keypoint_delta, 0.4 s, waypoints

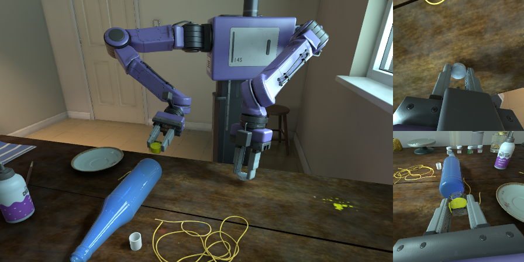R -119 305 612, -28 34 -90, -96 -16 24, 33. L 127 338 515, -12 98 -19, -75 3 66, 30. Camera 375, 0 39 92, 100 0 0

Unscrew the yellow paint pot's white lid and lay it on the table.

R387490507475516515538524496 L500512500508500493493500507
